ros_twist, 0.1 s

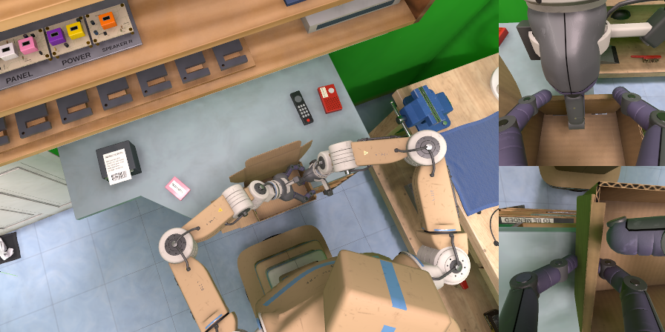R 386 -115 907, 0 17 -98, 0 98 17, 4, tips 0 -11 145, 0 9 145. L 379 -102 971, 0 -82 -57, -100 0 0, 70, tips 0 44 146, 0 -43 147. Base. Camera 239 173 2087, 23 -10 -97, -37 -93 1

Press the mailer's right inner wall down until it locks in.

right_twist: {linear: {x: 0.000, y: 0.000, z: 0.000}, angular: {x: 0.00, y: 0.00, z: 0.00}}
right_gripper: {position: 0.000}
right_thumb: {thumb_x: 0.000, thumb_y: 0.000, thumb_z: 0.000}
right_index: {index_x: 0.000, index_y: 0.000, index_z: 0.000}
left_twist: {linear: {x: 0.000, y: 0.000, z: 0.000}, angular: {x: 0.00, y: 0.00, z: 0.00}}
left_gripper: {position: 0.070}
left_thumb: {thumb_x: 0.000, thumb_y: 0.000, thumb_z: 0.000}
left_index: {index_x: 0.000, index_y: 0.000, index_z: 0.000}
cmd_vel: {linear: {x: 0.000, y: 0.000}, angular: {z: 0.00}}
